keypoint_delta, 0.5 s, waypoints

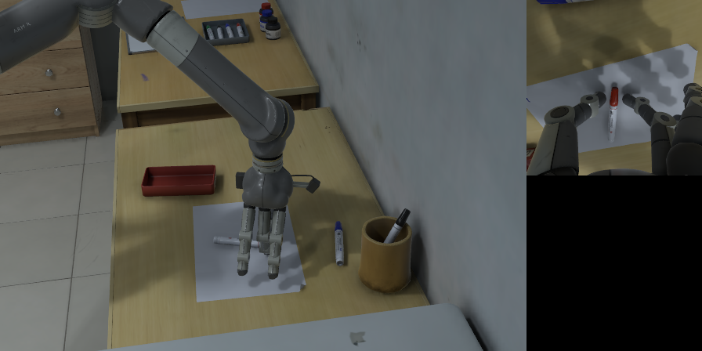R -27 929 1248, -2 100 0, -20 0 -98, 28, tips 0 -26 176, 30 116 164, 0 25 178, -30 117 163. Camera 956, -2 53 85, 100 4 0

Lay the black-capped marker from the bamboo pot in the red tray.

R500490500501500505500500496t500500500i500508494m500500500r500507494
